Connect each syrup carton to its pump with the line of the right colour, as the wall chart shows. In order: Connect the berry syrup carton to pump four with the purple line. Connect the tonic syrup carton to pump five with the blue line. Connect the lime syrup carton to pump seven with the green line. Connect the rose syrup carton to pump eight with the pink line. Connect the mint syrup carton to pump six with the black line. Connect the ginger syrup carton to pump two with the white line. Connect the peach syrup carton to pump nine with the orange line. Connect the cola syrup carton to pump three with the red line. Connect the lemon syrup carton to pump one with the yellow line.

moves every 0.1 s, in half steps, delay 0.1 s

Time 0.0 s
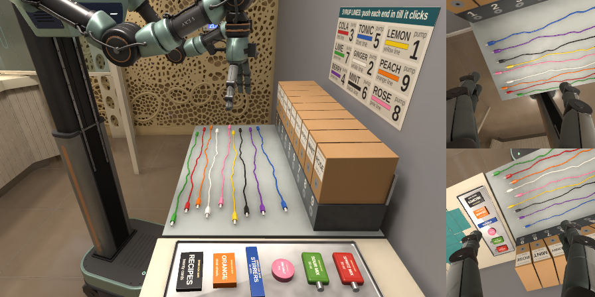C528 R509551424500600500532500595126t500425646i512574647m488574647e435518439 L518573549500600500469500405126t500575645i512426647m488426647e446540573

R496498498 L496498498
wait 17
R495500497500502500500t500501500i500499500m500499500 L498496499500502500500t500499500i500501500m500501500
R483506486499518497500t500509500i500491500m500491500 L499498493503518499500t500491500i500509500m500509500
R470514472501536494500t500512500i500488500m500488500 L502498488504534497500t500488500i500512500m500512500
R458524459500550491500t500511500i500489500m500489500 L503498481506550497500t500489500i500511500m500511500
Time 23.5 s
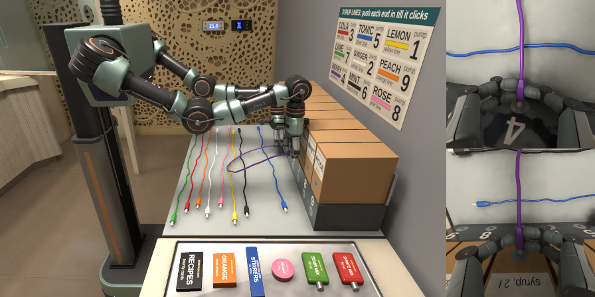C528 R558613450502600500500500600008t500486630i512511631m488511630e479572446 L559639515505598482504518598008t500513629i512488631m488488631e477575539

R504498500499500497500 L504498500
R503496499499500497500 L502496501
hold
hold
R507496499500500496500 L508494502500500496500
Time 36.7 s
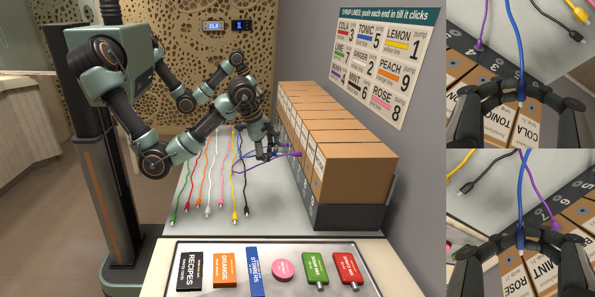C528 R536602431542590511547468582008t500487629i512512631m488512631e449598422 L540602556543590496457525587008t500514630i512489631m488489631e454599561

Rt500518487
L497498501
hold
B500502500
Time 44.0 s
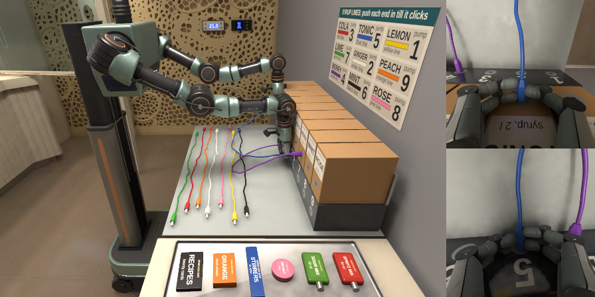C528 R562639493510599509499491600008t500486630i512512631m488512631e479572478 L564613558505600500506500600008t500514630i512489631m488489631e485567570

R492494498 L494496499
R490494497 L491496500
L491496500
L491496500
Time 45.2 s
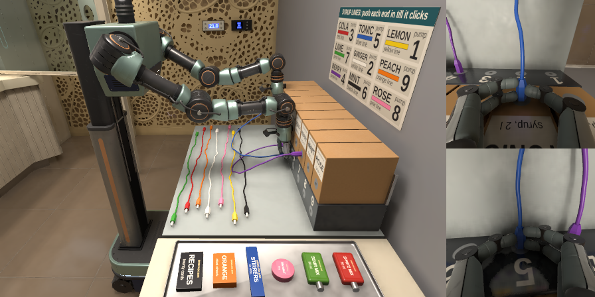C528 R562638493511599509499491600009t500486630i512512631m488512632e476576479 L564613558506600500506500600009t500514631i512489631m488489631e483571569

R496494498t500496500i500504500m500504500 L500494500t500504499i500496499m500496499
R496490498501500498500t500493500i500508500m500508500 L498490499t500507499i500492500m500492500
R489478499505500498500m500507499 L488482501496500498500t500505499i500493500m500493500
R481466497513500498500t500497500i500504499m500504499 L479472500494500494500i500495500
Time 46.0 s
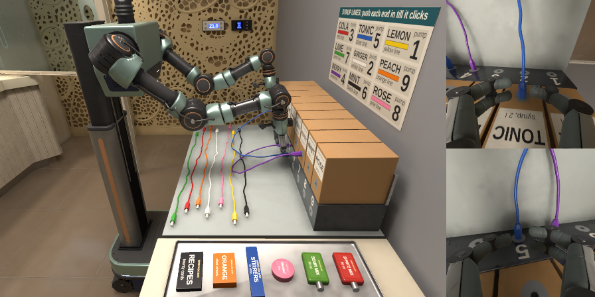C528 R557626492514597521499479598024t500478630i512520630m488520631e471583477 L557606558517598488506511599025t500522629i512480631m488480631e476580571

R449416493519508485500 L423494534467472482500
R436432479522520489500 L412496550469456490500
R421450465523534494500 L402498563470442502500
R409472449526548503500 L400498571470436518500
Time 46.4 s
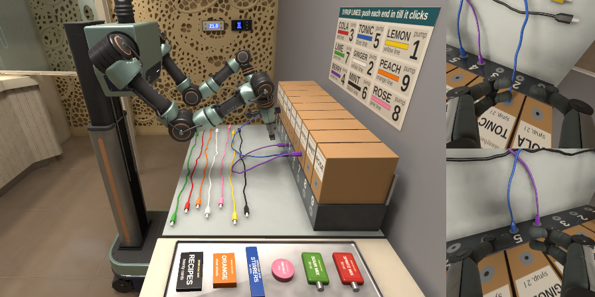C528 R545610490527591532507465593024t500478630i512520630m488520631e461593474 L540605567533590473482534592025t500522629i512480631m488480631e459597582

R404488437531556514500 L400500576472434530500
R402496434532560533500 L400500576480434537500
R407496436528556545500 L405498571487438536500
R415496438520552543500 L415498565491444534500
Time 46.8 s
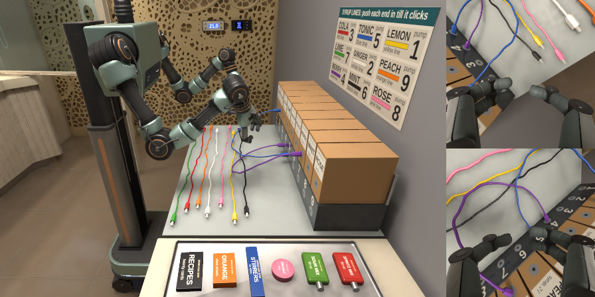C528 R524607477529587539549452573024t500478630i512520630m488520631e445602456 L519605582528592473436539566025t500522629i512480631m488480631e443601609

R423496445514546537500 L423500563491448529500
R418496445506550535500 L420500564497444535500
R409496442497556535500 L411498568504440543500
R408496439495556538500 L417496562512444541500
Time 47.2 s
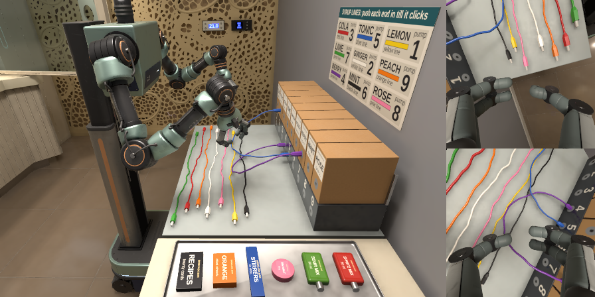C528 R504606464519592535585467540024t500478630i512520630m488520631e430596426 L499605598512597480405517528025t500522629i512480631m488480631e429584643

R414496440500554543500 L431496552518454530500
R425496446501548541500 L452498533517466518500
R431496451493546535500 L473498520510480510500
R443496463487538525500
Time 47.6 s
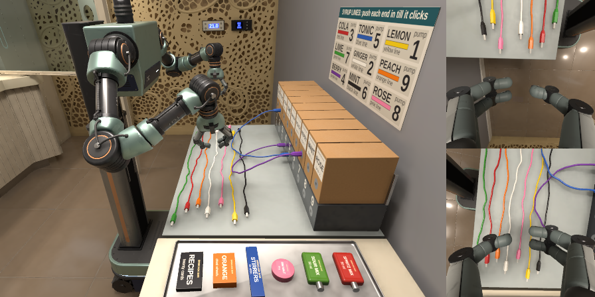C528 R487605452504596528600494506024t500478630i512520630m488520631e419578402 L488605606500600493400500503025t500522629i512480631m488480631e426573652

R468496483491520513500
R490498497
R498498499500500500500
hold
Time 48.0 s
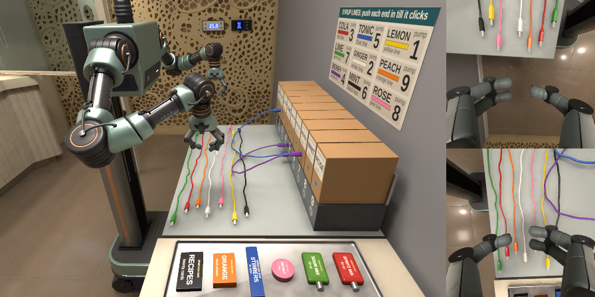C528 R483605450501597524600500497024t500478630i512520630m488520631e417572398 L488605606499600493400500502025t500522629i512480631m488480631e426573652

R498498499
hold
hold
B500498500
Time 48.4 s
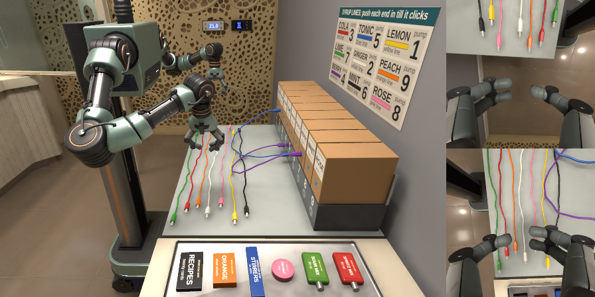C528 R483605450501597524600500497024t500478630i512520630m488520631e417572398 L488605606499600493400500502025t500522629i512480631m488480631e426573652

B500489500
B501475500
B501460500
B501449500
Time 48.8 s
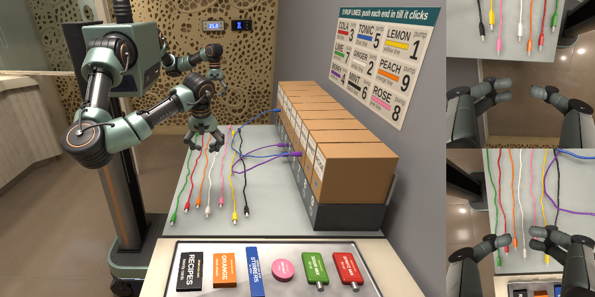C528 R483605445501597523600500497024t500478630i512520630m488520631e417572394 L488606601499600492400500502025t500522629i512480631m488480631e426573647

B501443500
R496500495 B501443500
B501448500
B501457500
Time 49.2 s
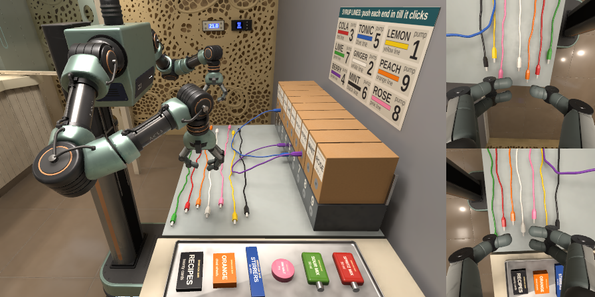C528 R483606416501597525600500497024t500478630i512520630m488520631e416572365 L488605572499600493400500502025t500522629i512480631m488480631e425573619

B501469500
B501486500
hold
hold
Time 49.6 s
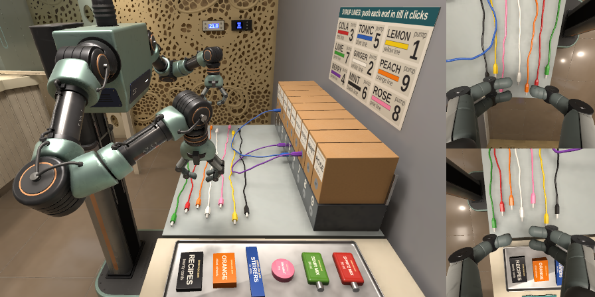C528 R483606407501597525600500497024t500478630i512520630m488520631e416572357 L488605563500600493400500502025t500522629i512480631m488480631e425573610

hold
L496498498
hold
hold
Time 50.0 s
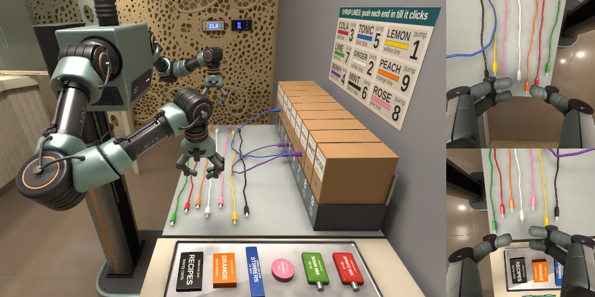C528 R483605409501597524600500497024t500478630i512520630m488520631e417572357 L488605566499600492400500502025t500522629i512480631m488480631e425573611

hold
hold
R472520505 L474522497
R444548506497500501500 L450546491
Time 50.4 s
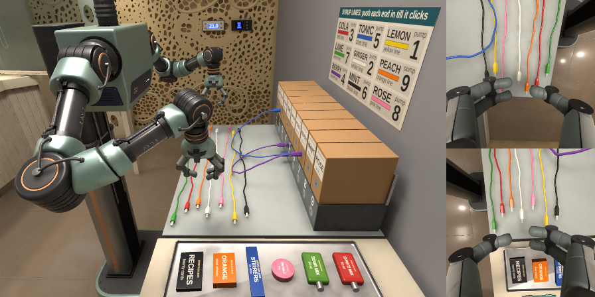C528 R482607409501597524600500497024t500478630i512520630m488520631e414569355 L486607565499600493400500502025t500522629i512480631m488480631e424571612

R421572507493500501500 L431570488
R416582509491502500500 L431584490
R427578509491500500500 L442584494
R445564505491500500500 L460570499
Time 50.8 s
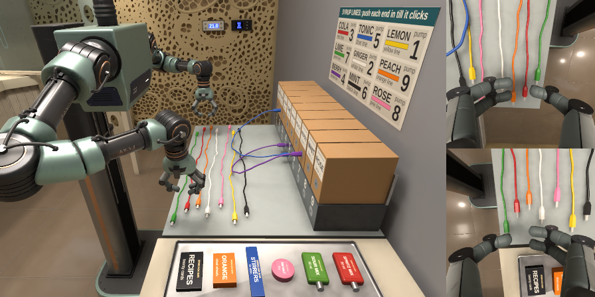C528 R465623411501598518600500497024t500478630i512520630m488520631e403559351 L473624563500600493400500503025t500522629i512480631m488480631e412562618

R469540504 L478542499
R487514500497500501500
hold
R501498498 L500498500
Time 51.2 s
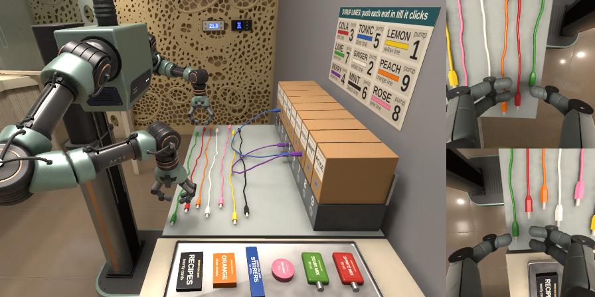C528 R461629411501599516600500496024t500478630i512520630m488520631e398565354 L470629563500600493400500502025t500522629i512480631m488480631e408564616

hold
hold
hold
R496510498492500498500 L493510501505500498500
R494522499485500499500 L486522501510500499500
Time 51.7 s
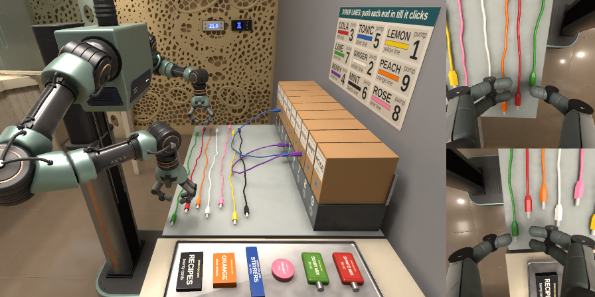C528 R462629411500599516600500496024t500478630i512520630m488520631e398565355 L470629563499600493400500502025t500522629i512480631m488480631e408564616

R490526501482500499500 L480526503512500499500
R488530501479500500500 L478530504513500500500
R488538498478500502500 L478536504516500500500
R488542498478500502500 L478540504516500500500
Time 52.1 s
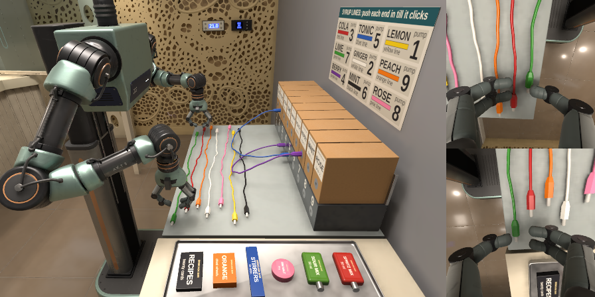C528 R460634411501600504600499497024t500478630i512520630m488520631e388589376 L467635564500600501400500502025t500522629i512480631m488480631e400579605

R488540498481500501500 L481540506513500500500
R490538497484500500500 L486536506509500500500
R495532497 L492530502505500498500
R496522498 L497522501
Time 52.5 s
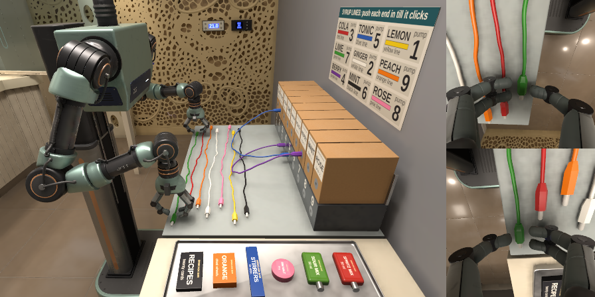C528 R458644410500600490600500496024t500478630i512520630m488520631e381601404 L463644565500599510400500502025t500522629i512480631m488480631e389591588

R499510497 L500510500
hold
hold
Rt500505500i500496500m500495500 Lt500495500i500504500m500505500
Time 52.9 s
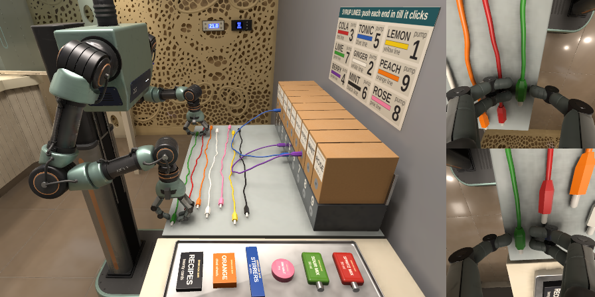C528 R458646410500599490600500497024t500478630i512520630m488520631e381601405 L463646565501599511400500502025t500522629i512480631m488480631e388592587

Rt500506500i500495500 Lt500494500i500505500
Rm500495500 Li500505500m500505500
Rt500503500i500495500m500494500 Lt500496500i500505500m500506500
Rt500503500i500495500m500495500 Li500505500m500506500
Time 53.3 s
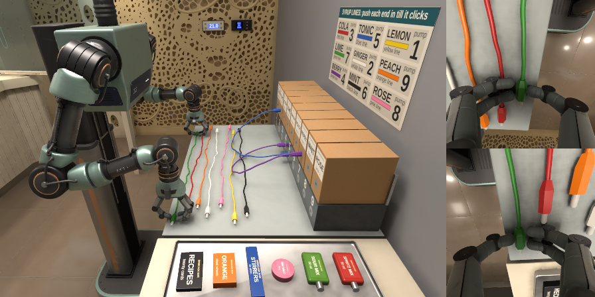C528 R458646410500599490600500497014t500484630i512515630m488515631e381601405 L463646565501599511400500502015t500516629i512484631m488484631e388592587

Ri500495500m500494500 Lt500497500i500505500m500506500
Rt500498499i500495500m500500499 Lt500502500i500505500m500500499
Rt500501498i500499499m500498498 Lt500500499i500501499m500502498
Rt500503498i500499499m500497498 Lt500496498i500503498m500505498
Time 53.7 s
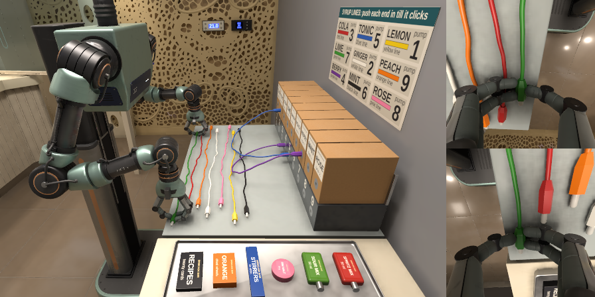C528 R458646410500599490600500497010t500484630i512512631m488512632e381601405 L463646565501599511400501502011t500516630i512488631m488488632e388592587

hold
Rt500504499i500498499m500497499 Lm500504499
Rt500504498i500497498m500496498
Rt500505498m500495498 Li500503499
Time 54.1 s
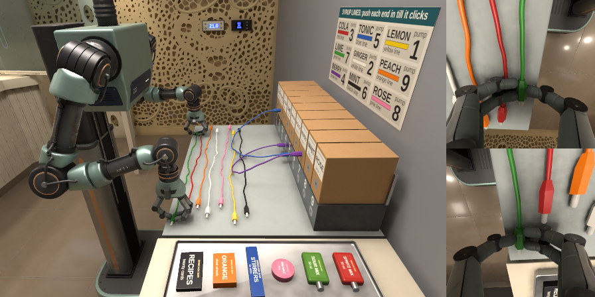C528 R458646410500599490600500497010t500485629i512512631m488512631e381601405 L463646565501599511400500502010t500515630i512488630m488489631e388592587

R500492500i500496498 L500494500
R500486500t500506497m500494497 L500486500
R500482500503500499500 L499476502494500499500
R500480500507500499500 L499472502487500500500
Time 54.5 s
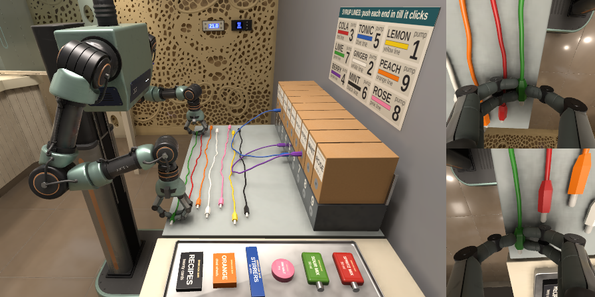C528 R458645410500599490600500497009t500485629i512511630m488511631e381601404 L463645565501599511400500502009t500515630i512489630m488489631e389591588

R501480498512498499500 L501474503484500500500t500495497i500504498m500505497
R499484497513498500500 L500478500484500500500
R499486497515500501500 L500482500484500500500
R499486497516500500500 L498482499484500500500t500493496i500505497m500506497
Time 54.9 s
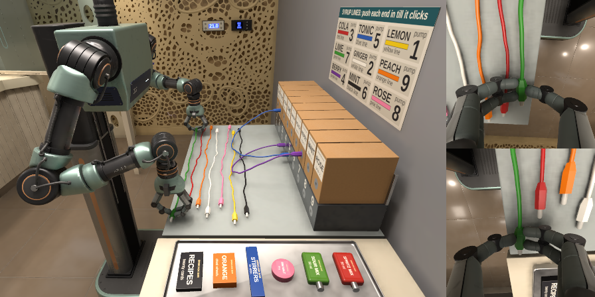C528 R458641410500600496600499497009t500485629i512511630m488511631e383596390 L463640566501600501400501503009t500515630i512489630m488489631e396574608

R499486497519500499500 L499488497488500501500
R499488497523500499500 L499494497495500502500
R497490496522500501500
R498492499513502500500
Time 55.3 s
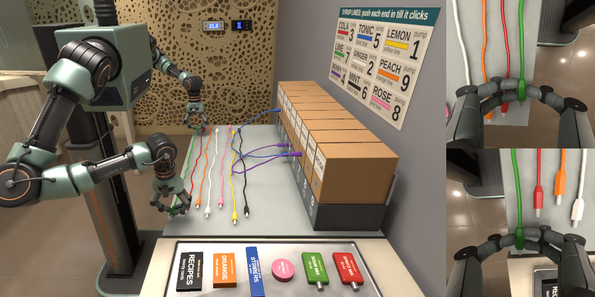C528 R458638409501599511600500498009t500485629i512511630m488511631e390573361 L463638565500600493400500502009t500515629i512489630m488489631e406556619

hold
R499498502503500499500t500506497i500495498m500493497
hold
hold
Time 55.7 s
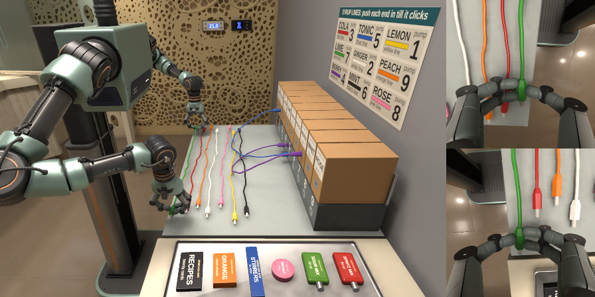C528 R458637409501599515600500497009t500485630i512511631m488511631e392569358 L463638565500600493400500503009t500515629i512489630m488489631e406556619

hold
hold
L500500500
R500500500
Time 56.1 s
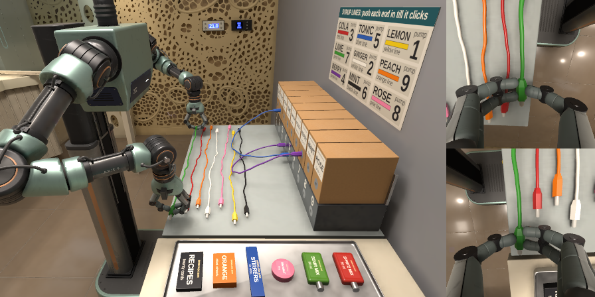C528 R458637409501599516600500497009t500485630i512511631m488511631e392569358 L463638565500600493400500503009t500515629i512489630m488489631e406556619

hold
hold
R503494499 L503494499
R520472497t500511494i500491495m500490494 L522474498t500488493i500509495m500510494
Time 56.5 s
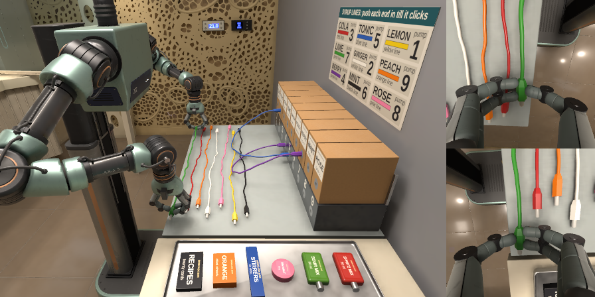C528 R458638409501599516600500497009t500485630i512511631m488511631e391569358 L463638565500600493400500503009t500515629i512489630m488489631e405557619

R542448493t500517489i500487491m500485490 L542448493t500485491i500512493m500513493
R564428491500498500500i500486491 L565426489498502499500
R577418492502494496500t500518488i500485491m500484490 L577416483495506497500t500485490i500513493m500514492
R584428500506484489500m500483490 L583426472490518490500t500484489i500513492
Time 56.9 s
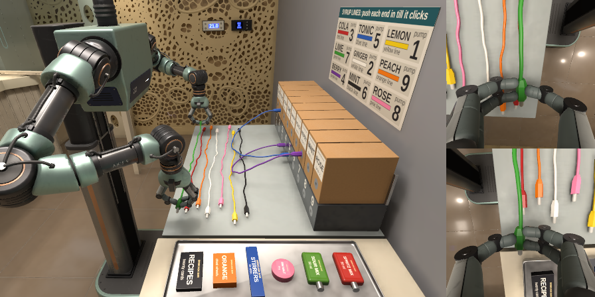C528 R467628408501599515600500497008t500486630i512511631m488511631e400568356 L471628564500600493400500503008t500514630i512489631m488489631e410562617

R587442508509472484500t500519487i500484490m500483489 L584440461487532482500i500514492m500515491
R584462518512460477500 L581458451492542473500
R579480522514454474500 L574476447500546466500
R578486524515452472500t500520486i500483489m500482488 L574482442505550462500t500483488i500515491m500516491
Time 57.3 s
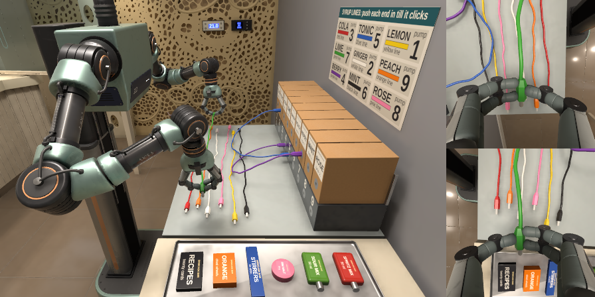C528 R487615410509597524597486520008t500486630i512511631m488511631e414583366 L492615554512598484405516527008t500514630i512489631m488489631e421590596

R582486526514450469500 L577484441506554464500
R585488528515448467500 L582484440505556469500t500482487i500515490m500516490
R597486532516442466500 L592482434507560470500
R601486532517438464500 L596480431509562471500t500481486i500516489m500517489
